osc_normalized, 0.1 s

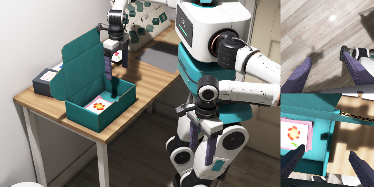R 383 -183 139, 1 0 -100, -71 -70 -1, 109. L 209 440 173, 0 0 -100, 26 -97 0, 78. Base. Camera 615 1375 1106, -17 -80 -57, -98 21 0

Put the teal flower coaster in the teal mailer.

[-0.097, -0.096, -0.006, 0.000, 0.000, 0.000, -0.71, 0.000, 0.000, 0.000, 0.000, 0.000, 0.000, -0.22, 0.000, 0.000, 0.000]
